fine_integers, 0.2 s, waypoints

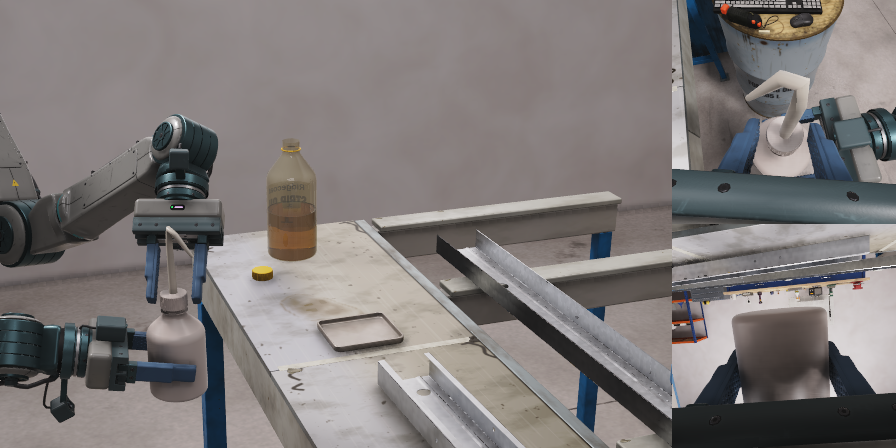R 744 -37 1119, 78 60 -17, -61 79 0, 71. L 737 -39 1211, 30 -64 -71, -90 -43 0, 45. Camera 1484 -1106 1771, -41 84 -34, 90 44 0
74407,-3686,111934,-5697,16736,4814,7069,73710,-3945,121077,21823,-13751,9007,4512

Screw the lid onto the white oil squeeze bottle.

74315,-3698,112005,-5706,16724,4818,6116,73566,-3947,121132,21827,-13748,8994,512
